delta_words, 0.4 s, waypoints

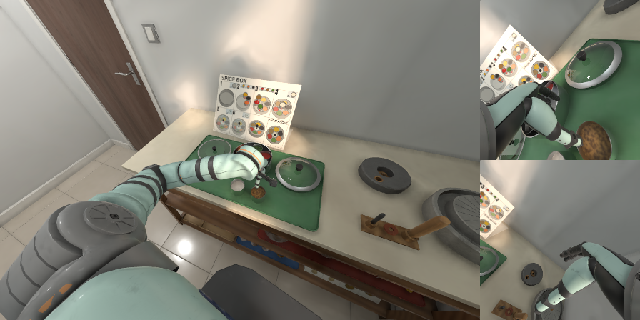R 368 31 247, 0 100 0, 53 0 85, 81, tips 13 -10 103, 18 89 104, 3 90 105. L 52 487 363, 1 100 0, -40 1 -91, 50, tips 13 4 104, 13 -82 105, 5 -36 62. Base. Head 32 42. Camera 568, -4 73 68, 100 6 0

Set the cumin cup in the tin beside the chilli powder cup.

R right 0 L left 9 down 16 near 45 tipnear 1 cw 5t500500500i500500500m500500500 B500500500
